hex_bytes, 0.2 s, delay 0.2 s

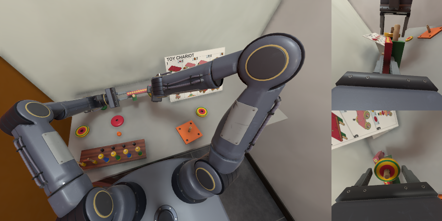R -62 504 475, -20 76 62, -3 63 -78, 86. L -210 544 490, 95 0 30, 23 64 -73, 17. Base. Camera 669, 0 82 57, 100 0 0

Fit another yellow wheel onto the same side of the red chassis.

80A80B7D0800800800390800800800800800800FFF800800800
